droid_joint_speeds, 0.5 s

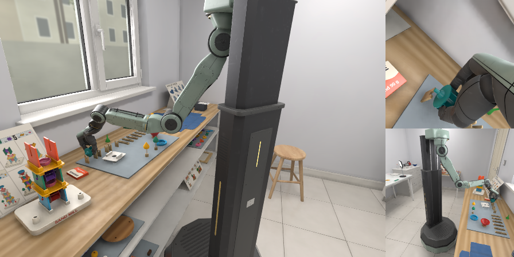R joints -53 25 76 -21 -68 20, 519 492 70, 9 -13 -99, 84 54 1, 15, tips 19 30 148, 21 76 150, 8 53 83, -13 48 74. Torso joints 636. Base. Camera -619 632 595, 76 -55 -35, -57 -82 4

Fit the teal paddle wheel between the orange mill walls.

[-0.15, 0.02, 0.53, -0.06, -0.57, -0.01, 1.00, 0.001, 0.001, 0.000, -0.001, 0.003, 0.000, 0.000, 0.002, -0.013, 0.000, 0.004, -0.008, 0.000, 0.000, 0.000, 0.000]
